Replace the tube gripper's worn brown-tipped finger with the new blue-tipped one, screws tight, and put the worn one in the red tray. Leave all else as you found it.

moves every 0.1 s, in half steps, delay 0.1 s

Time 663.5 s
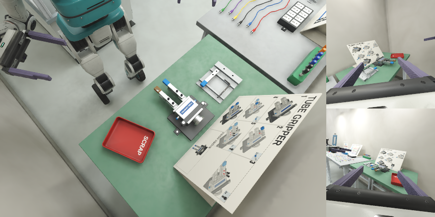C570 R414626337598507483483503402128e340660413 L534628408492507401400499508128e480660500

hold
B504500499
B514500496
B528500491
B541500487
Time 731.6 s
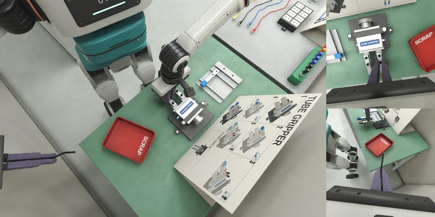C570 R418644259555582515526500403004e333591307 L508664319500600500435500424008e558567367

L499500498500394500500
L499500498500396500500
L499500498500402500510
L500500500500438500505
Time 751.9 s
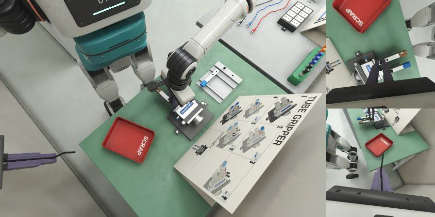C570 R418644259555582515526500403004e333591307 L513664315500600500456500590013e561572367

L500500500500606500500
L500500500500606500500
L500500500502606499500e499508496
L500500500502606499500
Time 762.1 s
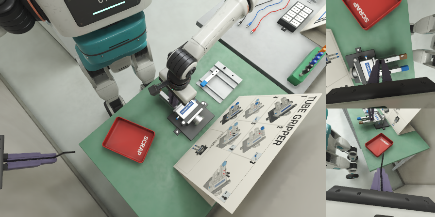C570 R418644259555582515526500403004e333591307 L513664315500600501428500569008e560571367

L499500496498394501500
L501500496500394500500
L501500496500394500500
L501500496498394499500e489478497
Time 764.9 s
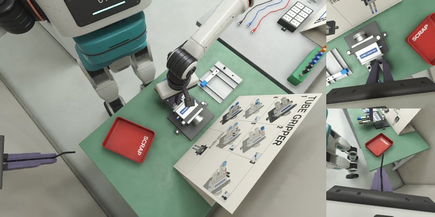C570 R418644259555582515526500403004e333591307 L513664315500600500407500462013e558566367

L500500500500606500500
L500500500500606500500
L500502500500606500500
L500500500500606500500e504512501
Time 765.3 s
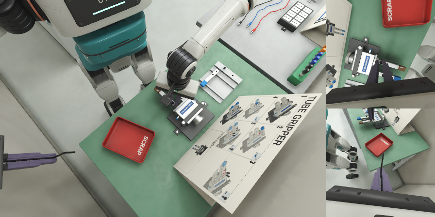C570 R418644259555582515526500403004e333591307 L513664315500600500409500541013e560569367

L500500500500606500500
L500500500500604500500
L500500500500604500500e502506501
L499500498500606500500
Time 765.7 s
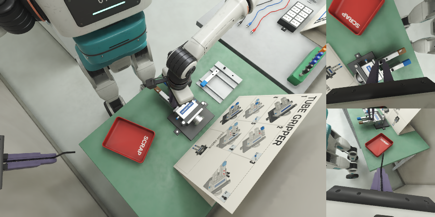C570 R418644259555582515526500403004e333591307 L513664315500600500466500594013e561573367

L499500498502606499500
L500500500502606499500
L501500502500606500500
L500500500500606500500e502506501
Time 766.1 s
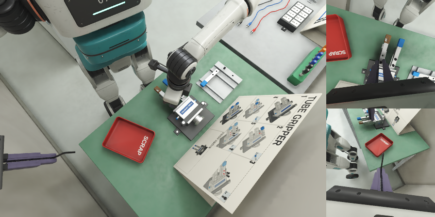C570 R418644259555582515526500403004e333591307 L513664314500600500544500590013e561575367

L500500500500606500500
L500500500500606500500
L500500500500604500500
L500500500500598500500e499504498
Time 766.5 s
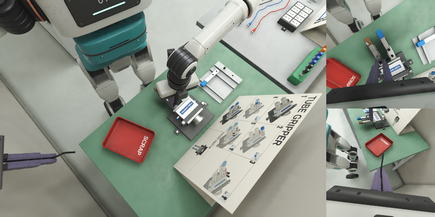C570 R418644259555582515526500403004e333591307 L513664315500600500595500530013e562577368

L500500500500562500500
L500500500
hold
hold
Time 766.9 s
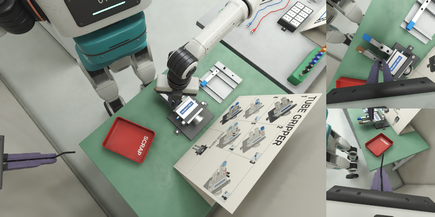C570 R418644259555582515526500403004e333591307 L513664315500600500600500493013e563578368

L500500500500500500487
hold
hold
hold
hold
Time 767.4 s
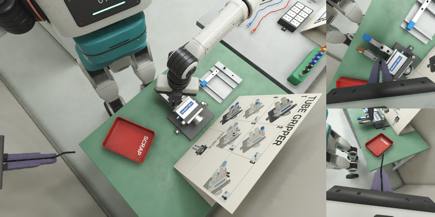C570 R418644259555582515526500403004e333591307 L513664315499600500600501493008e563578368

hold
L502500499499476498500
L502500499499432498500
L502500499500404500500
L500500500500396500500e495488497
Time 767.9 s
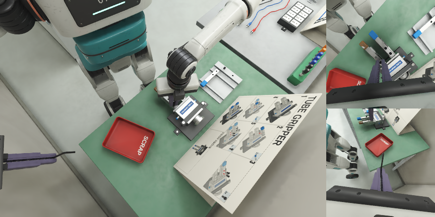C570 R418644259555582515526500403004e333591307 L513664315500600500596500527008e563577368

L500500500500394500500
L500500500500394500500
L500500500500394500500
L500500500500394500500e496486499
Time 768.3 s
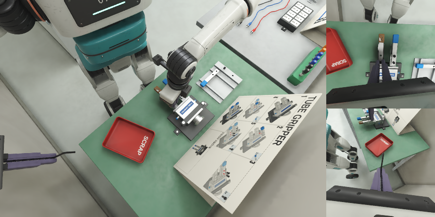C570 R418644259555582515526500403004e333591307 L513664315500600500548500588008e562575368

L500500500500396500500
L499500498500396500500
L499500498500394500500e496486499
L499500498498394501500
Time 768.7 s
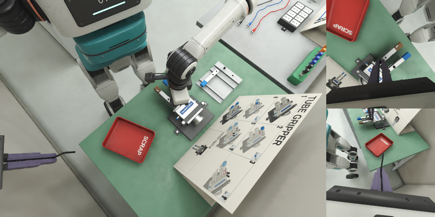C570 R418644259555582515526500403004e333591307 L513664315500600501470500595008e561573367

L499500498498394501500
L499500498498394501500
L499500498500394500500e494482500
L501500498500394500500
